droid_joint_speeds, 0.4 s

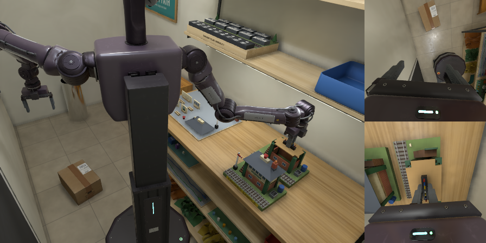R joints -9 31 128 71 -45 -106 -98, -125 -698 143, 0 0 -100, 32 -95 0, 13. L joints -49 121 12 95 -48 17 119, 436 461 174, 0 0 -100, 0 -100 0, 110. Torso joints 860. Base. Camera -838 134 941, 76 -28 -59, -31 -95 5

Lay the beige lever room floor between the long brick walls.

[-0.01, -0.01, -0.02, -0.03, 0.01, 0.04, 0.01, 1.00, 0.00, 0.00, 0.00, 0.00, 0.00, 0.00, 0.00, 0.00, 0.000, 0.000, 0.000, 0.000]
